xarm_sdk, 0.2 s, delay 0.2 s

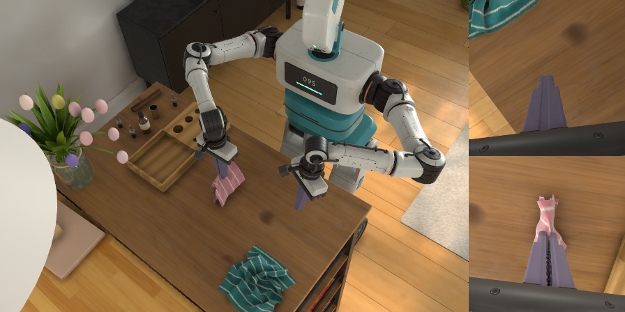R 526 -78 1062, 1 2 -100, 0 -100 -2, 3. L 480 194 1063, 16 -8 -98, -43 -90 0, 0. Base. Camera 1119 608 2344, -42 -44 -80, -63 77 -9
right.set_servo_cartesian([526.4, -77.9, 1062.1, -178.9, -0.3, -0.2])
right.set_gripper_position(19)
left.set_servo_cartesian([479.6, 194.2, 1062.9, 179.8, -10.1, -25.6])
left.set_gripper_position(0)
base.move(0.0, 0.0, 0.0)

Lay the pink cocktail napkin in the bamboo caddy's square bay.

right.set_servo_cartesian([550.8, -168.7, 1094.1, -175.1, -0.1, -2.6])
right.set_gripper_position(37)
left.set_servo_cartesian([479.5, 193.9, 1062.8, 179.9, -10.1, -25.6])
